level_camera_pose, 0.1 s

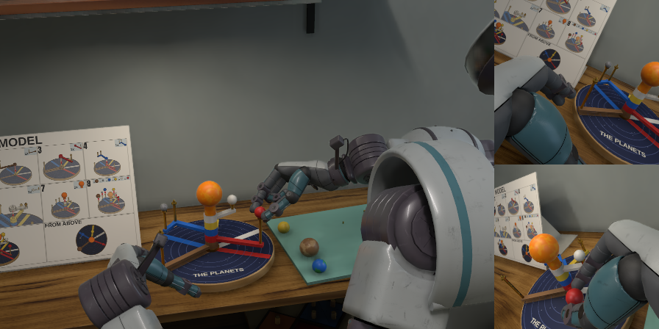R 22 623 1173, -69 59 -41, -51 0 86, 12, tips 23 35 154, 23 79 156, 9 55 84. L -164 654 978, 52 61 60, 72 5 -69, 119, tips 21 14 152, 30 -130 154, 6 -130 155. Base. Camera 757, -1 40 92, 100 2 0
R506656543431559459449500586012t500500500i500500500m500500500 L459663495552561560572505431119t500500500i500500500m500500500 B500500500

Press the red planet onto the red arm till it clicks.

R506653543431559459449500586021t500493500i499508500m500500503 L459664495
